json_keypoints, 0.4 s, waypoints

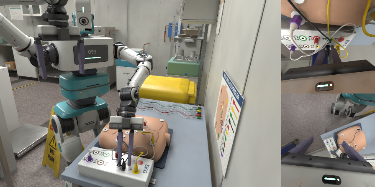R 370 -239 373, 0 0 -100, 0 100 0, 128. L 621 -148 72, 41 -40 -82, 70 71 0, 25. Base. Camera 1048 -482 538, -68 65 -34, 68 73 3
{"right": {"points": [370.1, -239.4, 493.0, 370.1, -313.4, 373.0, 370.3, -165.4, 373.0]}, "left": {"points": [572.2, -100.2, 170.5, 636.9, -132.2, 72.1, 605.7, -163.9, 71.9]}, "base": [0.0, 0.0, 0.000]}

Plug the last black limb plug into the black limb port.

{"right": {"points": [369.8, -239.7, 492.8, 369.8, -313.7, 372.8, 370.0, -165.7, 372.8]}, "left": {"points": [565.2, -94.4, 192.2, 629.4, -125.5, 93.1, 598.4, -157.5, 93.1]}, "base": [-0.2, 0.0, 0.000]}
